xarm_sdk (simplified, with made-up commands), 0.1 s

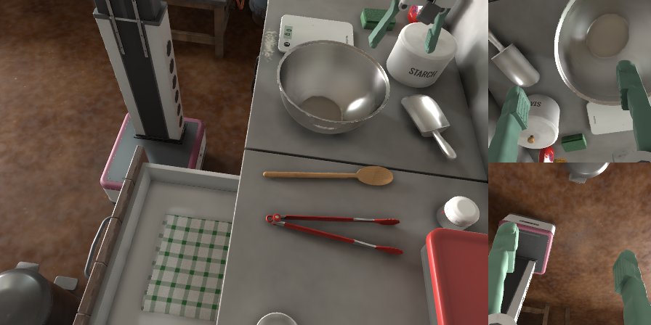R 562 -211 981, 0 0 -100, 0 -100 0, 100. L 235 695 1133, 0 1 -100, 5 -100 -1, 92. Camera 829 445 1572, -53 -3 -85, -13 99 5
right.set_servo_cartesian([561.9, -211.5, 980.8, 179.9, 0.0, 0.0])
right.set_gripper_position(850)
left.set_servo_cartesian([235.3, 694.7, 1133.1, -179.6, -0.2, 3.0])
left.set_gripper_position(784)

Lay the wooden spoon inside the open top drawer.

right.set_servo_cartesian([561.8, -211.9, 980.8, 180.0, 0.0, 0.0])
left.set_servo_cartesian([248.3, 685.8, 1125.8, -179.0, -0.5, 10.5])
left.set_gripper_position(444)
